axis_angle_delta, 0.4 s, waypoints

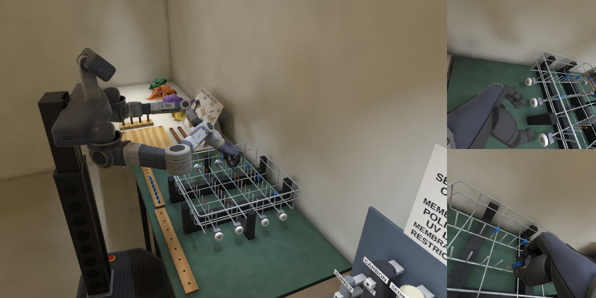R 610 -105 199, 8 -1 -100, 99 -13 8, 0, tips 15 36 124, 16 58 125, 7 45 62, -10 42 56, -22 42 51. L 537 251 171, -16 -87 -47, -90 -6 43, 46, tips 14 -16 124, 23 -77 125, 6 -78 125, -10 -40 66, -22 -39 59. Base. Camera 264 -1349 986, 21 85 -48, 97 -23 0

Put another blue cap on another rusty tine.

right position: 2.4 -1.7 -1.6; rotation: -0.03 -0.07 -1.00 3.4; gripper: 0.0; thumb: 0.1 1.0 -0.3; index: 0.1 -0.9 -0.3; middle: 0.0 0.0 0.0; ring: 0.0 0.0 0.0; little: 0.0 0.0 0.0
left position: 0.0 0.0 0.0; gripper: 4.6; thumb: 0.0 0.0 0.0; index: 0.0 0.0 0.0; middle: 0.0 0.0 0.0; ring: 0.0 0.0 0.0; little: 0.0 0.0 0.0
base: 0.0 0.0 0.0
